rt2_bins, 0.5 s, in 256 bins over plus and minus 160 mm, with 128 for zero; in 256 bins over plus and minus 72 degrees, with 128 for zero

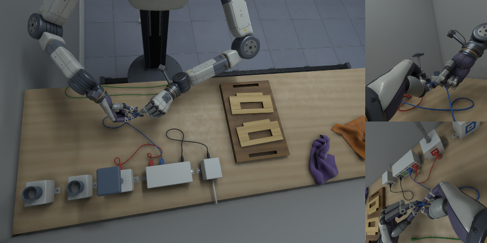R 540 -144 111, 0 93 -38, 77 -24 -59, 0, tips 15 35 124, 16 58 126, 6 44 74, -10 41 66, -22 39 60. L 546 -114 120, 36 -80 -48, -62 17 -76, 0, tips 18 -36 124, 19 -53 126, 6 -45 62, -10 -43 56, -22 -42 51. Base. Camera 826 -81 907, -27 16 -95, 14 98 13

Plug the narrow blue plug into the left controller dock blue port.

0 128 128 128 128 128 128 254 129 135 126 129 126 127 128 128 124 128 128 124 128 128 126 128 128 128 128 128 128 255 128 128 128 128 128 128 128 128 128 128 128 128 128 128 128 128 128 128
